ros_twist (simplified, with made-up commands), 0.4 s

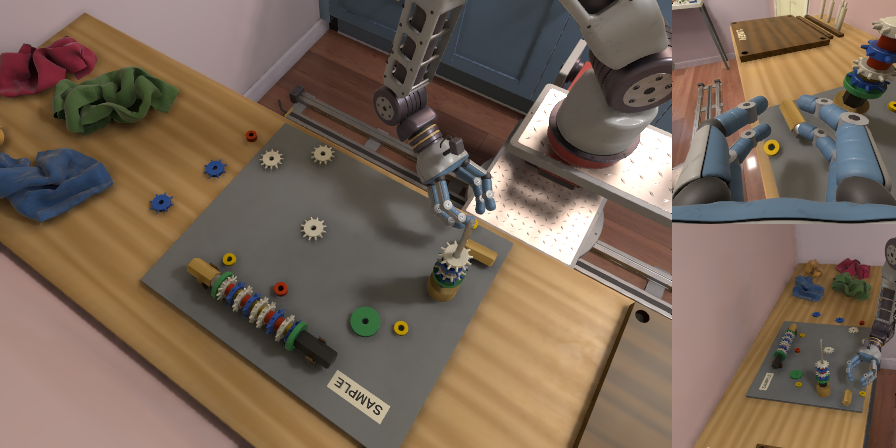R 591 -111 90, 30 86 -42, 94 -33 0, 32, tips 18 -25 146, 18 23 146, -18 25 146, -18 -24 146. Base. Camera 1074 -55 853, -37 -30 -88, -57 82 -4

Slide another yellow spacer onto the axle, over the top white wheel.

twist: {linear: {x: -0.045, y: 0.008, z: -0.047}, angular: {x: 0.01, y: 0.00, z: 0.21}}
gripper: {position: 0.033}
thumb: {thumb_x: 0.000, thumb_y: 0.006, thumb_z: 0.001}
index: {index_x: 0.000, index_y: -0.002, index_z: 0.001}
middle: {middle_x: 0.000, middle_y: -0.005, middle_z: 0.001}
ring: {ring_x: 0.000, ring_y: 0.003, ring_z: 0.001}
cmd_vel: {linear: {x: 0.000, y: 0.000}, angular: {z: 0.000}}
